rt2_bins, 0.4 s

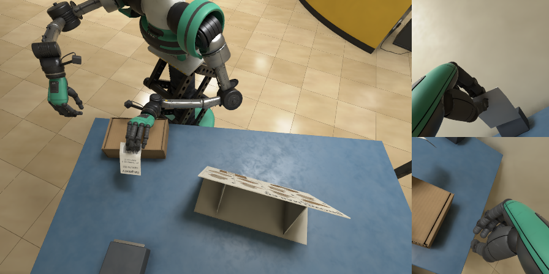R 529 -3 949, -20 9 -98, 83 55 -12, 10, tips 15 35 124, 21 59 125, 4 60 125, -12 61 122, -28 63 110. L 509 279 958, 80 45 -40, -35 -19 -92, 0, tips 15 -41 123, 21 -52 126, 5 -54 125, -12 -51 121, -28 -49 109. Base. Camera 640 689 1631, -42 -31 -85, -64 76 4

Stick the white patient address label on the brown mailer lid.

0 142 172 133 132 134 161 224 128 126 129 128 129 128 128 128 128 128 128 128 128 128 128 87 71 128 130 125 136 255 128 128 128 128 128 128 128 128 128 128 128 128 128 128 128 128 128 128
